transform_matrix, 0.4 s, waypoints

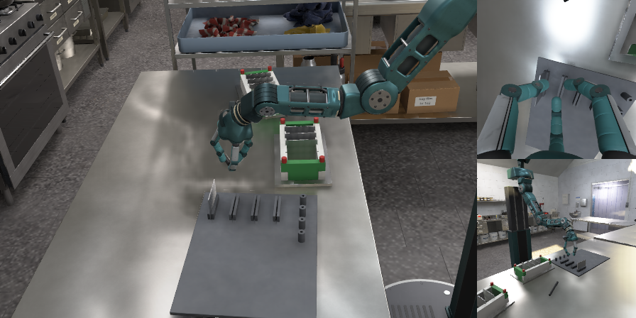R 649 -5 144, 19 -11 -98, -92 34 -21, 30, tips 0 -23 153, 20 12 152, -20 11 152. Base. Camera 490 1200 953, 9 -83 -55, -100 -7 -6
matrix: -0.354 -0.916 0.186 0.649 -0.934 0.339 -0.111 -0.005 0.038 -0.213 -0.976 0.144; gripper: 0.030; thumb: 0.000 -0.023 0.153; index: 0.020 0.012 0.152; middle: -0.020 0.011 0.152
base: 0.000 0.000 0.000

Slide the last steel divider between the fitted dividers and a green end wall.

matrix: -0.055 -0.965 0.257 0.699 -0.999 0.053 -0.013 0.043 -0.001 -0.257 -0.966 0.139; middle: -0.020 0.012 0.152
